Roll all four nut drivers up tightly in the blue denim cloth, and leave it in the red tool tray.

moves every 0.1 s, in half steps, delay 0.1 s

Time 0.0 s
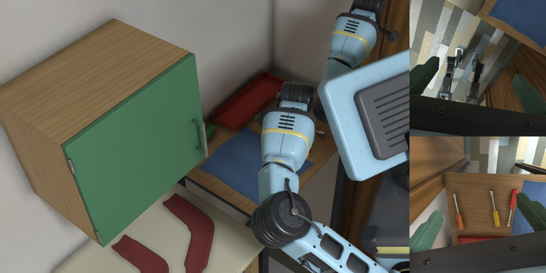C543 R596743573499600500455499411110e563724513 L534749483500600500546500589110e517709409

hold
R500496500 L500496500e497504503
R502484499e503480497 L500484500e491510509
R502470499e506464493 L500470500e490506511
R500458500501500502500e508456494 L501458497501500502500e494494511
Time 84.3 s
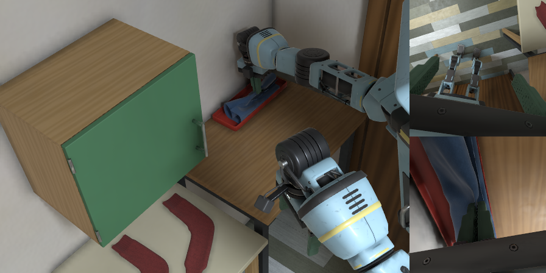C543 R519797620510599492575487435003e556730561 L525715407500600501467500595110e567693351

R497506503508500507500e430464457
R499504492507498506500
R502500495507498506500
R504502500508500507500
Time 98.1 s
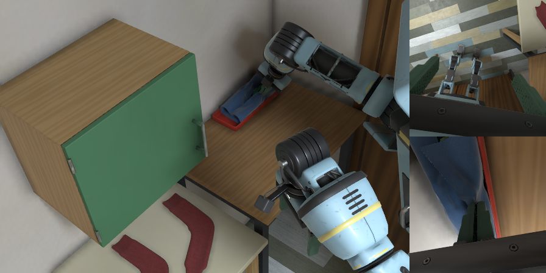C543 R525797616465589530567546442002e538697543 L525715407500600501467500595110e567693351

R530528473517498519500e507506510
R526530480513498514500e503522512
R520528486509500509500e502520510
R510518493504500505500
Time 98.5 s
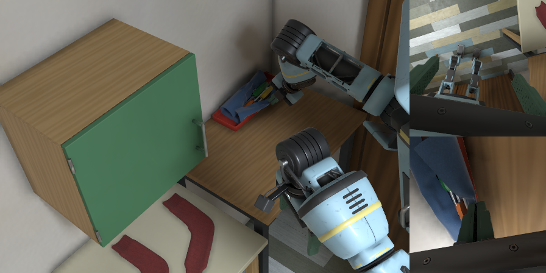C543 R531803610455580539561559447002e540697545 L525715407500600500467500595110e567693351

hold
hold
hold
hold
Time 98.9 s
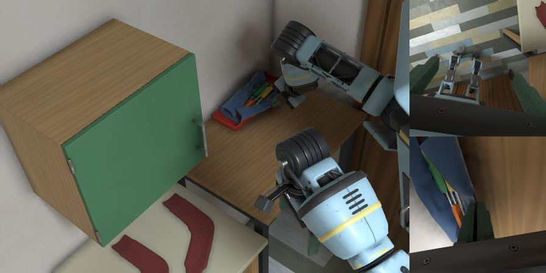C543 R532805610454579540560561448002e540698546 L525715407500600501467500595110e567693351

hold
hold
hold
hold
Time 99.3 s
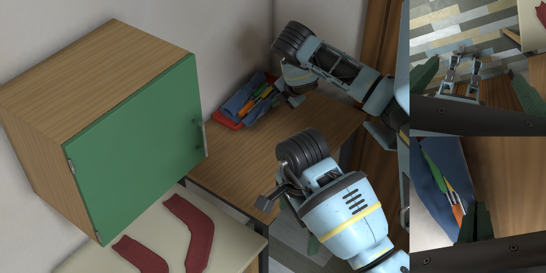C543 R532805610454579540560561448002e540698546 L525715407500600501467500595110e567693351

hold
hold
hold
hold
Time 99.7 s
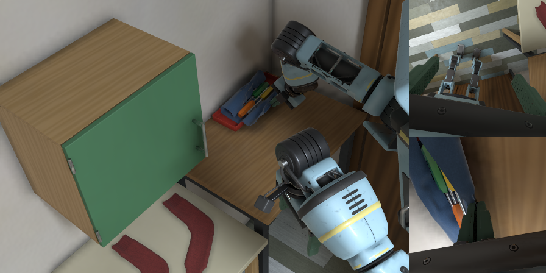C543 R531805610454579540560561448002e540698546 L525715407500600501467500595110e567693351

hold
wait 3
R503506497
R505510496502500499510
R505510496502500499507
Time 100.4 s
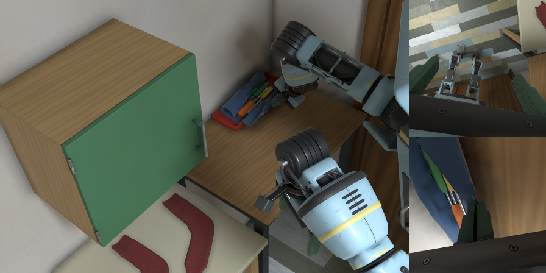C543 R532805610454579540560561448002e540699546 L525715407500600501467500595110e567693351

R505506496500500500511
R506498495497500499500
R508492494497500497506
R510484489495500494500
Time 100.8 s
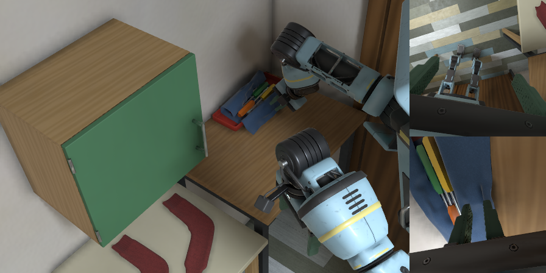C543 R533806609454580540560561448018e540699546 L525715407500600501467500595110e567693351

R512474488491500489500
R508462490486500484500
R506454493484500483500
R496450502483500481500
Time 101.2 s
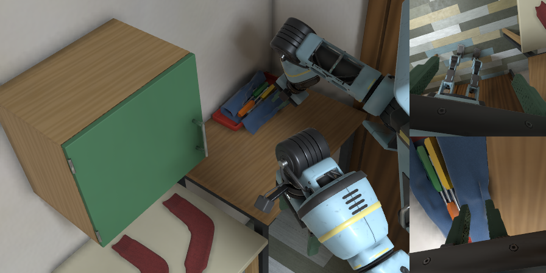C543 R535801606461586534565552444024e539693543 L525715407500600501467500595110e567693351

R489454509485500481500
R491472509
R499492503496502495500
hold
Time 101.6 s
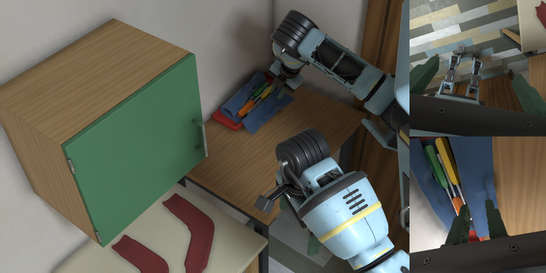C543 R534792607472593525570538440024e539687539 L525715407500600501467500595110e567693351

R500500500500500500500
R500500500
R500500504
R502502523504502494500
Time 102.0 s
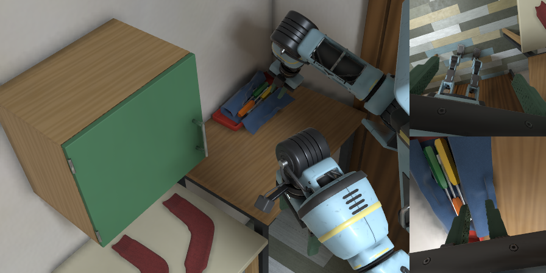C543 R534792607472593524570537439024e539687539 L525715407500600501467500595110e567693351

R504506547508504488500
R504508568510506482500
R507508583511508480500
R507508589512508479500
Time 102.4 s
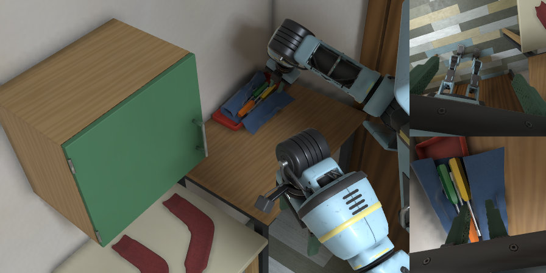C543 R535793619483594530572532438024e538693541 L525715407500600501467500595110e567693351

R507508589512508479500
R506510587512508479500
R507516583512506479500
R504530566510504484500
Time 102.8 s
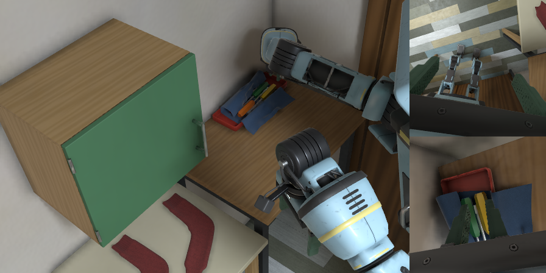C543 R537795638501592539573526437024e538710546 L525715407500600501467500595110e567693351

R501542546507502490500
R500548529
R498548516
R498540510
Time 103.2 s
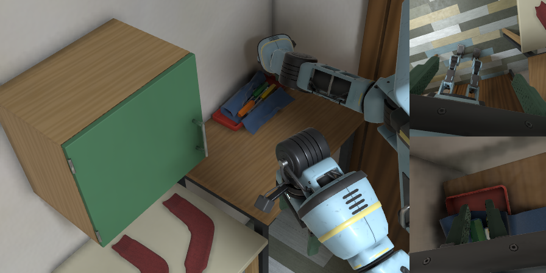C543 R538804648508590542574523437024e545726553 L525715407500600501467500595110e567693351

R497528508
R500514504
hold
hold
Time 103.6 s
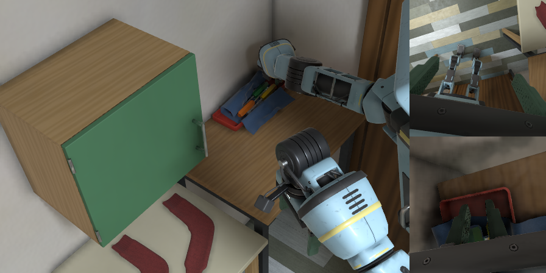C543 R537809649508590543574523437024e549732555 L525715407500600501467500595110e567693351

R498500496
R499502492
R494502487
R492502486
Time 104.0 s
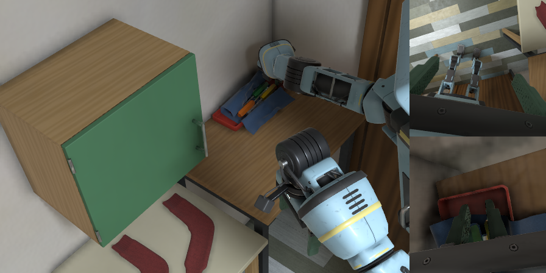C543 R537809648508590543574524437024e548731555 L525715407500600501467500595110e567693351

R489500485
R489500485
R489500485
R491500489
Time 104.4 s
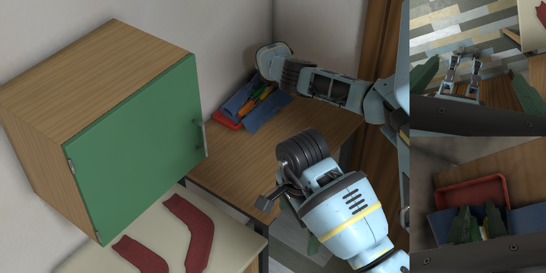C543 R535809645508590543574524437024e545730552 L525715407500600501467500595110e567693351

R492500493
R496498495
R503490501
R504480505
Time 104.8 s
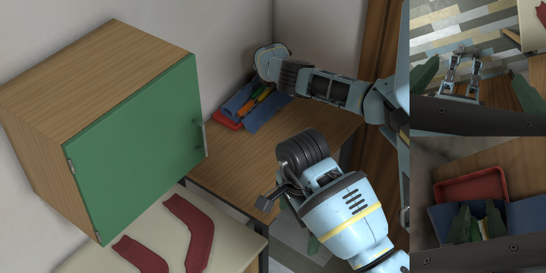C543 R533809643508590543574524437024e543729550 L525715407500600501467500595110e567693351

R503468503
R499458498502500504500
R492452493501500506500
R486448489496498511500
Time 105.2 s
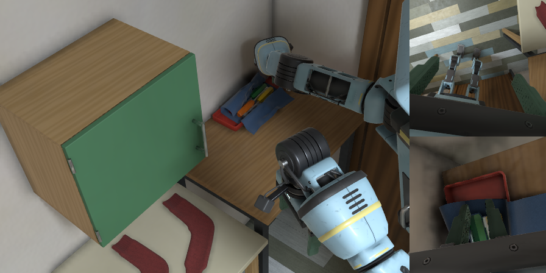C543 R534801643506590543573525437024e541724549 L525715407500600500467500595110e567693351

R477458482490494516500
R471470476484492523500
R466478474480492524500
R466482474480490524500
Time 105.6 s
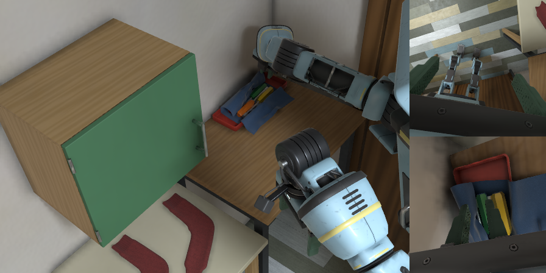C543 R528793639491593535572530438024e540713549 L525715407500600501467500595110e567693351

R467484475483490521500
R476486480486494517500
R484492490492496510500
R494498496
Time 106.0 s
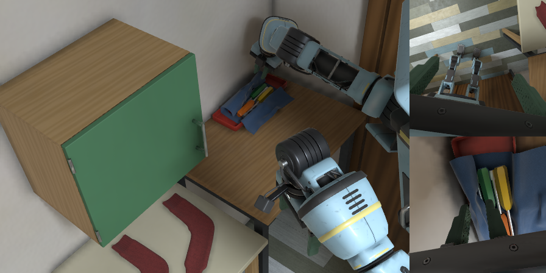C543 R522790634476594522571533438024e543706551 L525715407500600501467500595110e567693351

hold
hold
R485502487501500502506
R471504476504500505510
R464504470504500505500
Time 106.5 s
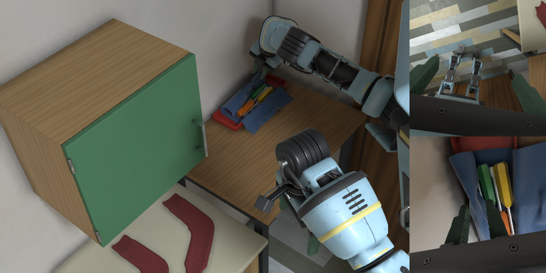C543 R521790633475594522571534438030e543705551 L525715407500600501467500595110e567693351

R467504471503500503500
R471504476503500503500
R477502482502500504500
R487502491
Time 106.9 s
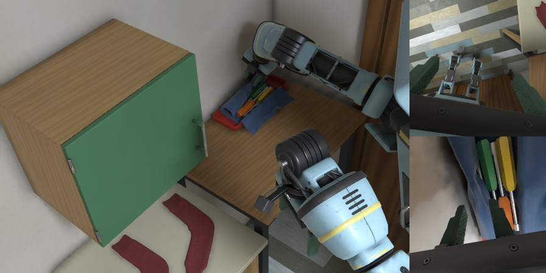C543 R513790627472593525570538440034e539703546 L525715407500600501467500595110e567693351

R497500497500500500503
hold
hold
R500500500
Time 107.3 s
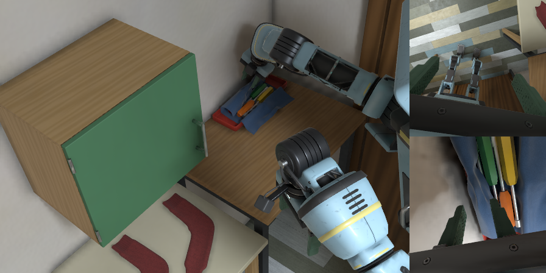C543 R512791625471592525570538440037e538702545 L525715407500600501467500595110e567693351

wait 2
R501518522504500505494
R498536540509500509491
R501544541506500508500
R499542531505500506500
